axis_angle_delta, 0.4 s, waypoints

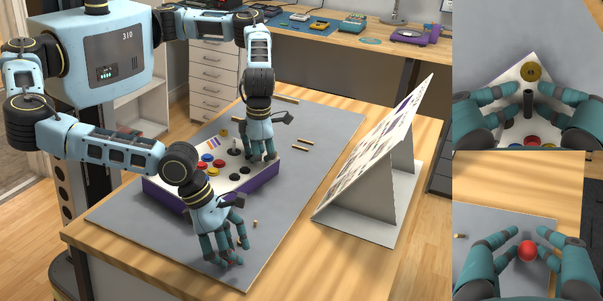R 695 -204 39, 49 18 -85, 35 -94 0, 27, tips 18 -22 131, 19 21 131, -19 22 131, -19 -22 131. L 544 87 57, 3 4 -100, 79 -61 0, 24, tips 19 20 109, 19 -20 109, -19 -20 108, -19 20 108. Base. Camera 1082 -743 679, -52 68 -52, 78 63 3

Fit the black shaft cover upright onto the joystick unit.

right position: 0.0 0.0 0.0; rotation: -0.16 -0.52 0.84 0.5; gripper: 2.8; thumb: 0.0 0.0 0.0; index: 0.0 0.2 0.0; middle: 0.0 -1.6 -0.6; ring: 0.0 1.6 -0.5
left position: 0.0 0.0 -0.3; rotation: 0.98 -0.05 -0.21 0.2; gripper: 0.8; thumb: 0.0 -0.9 0.0; index: 0.0 0.9 0.0; middle: 0.0 0.8 0.0; ring: 0.0 -0.8 0.0
base: 0.0 0.0 -0.1
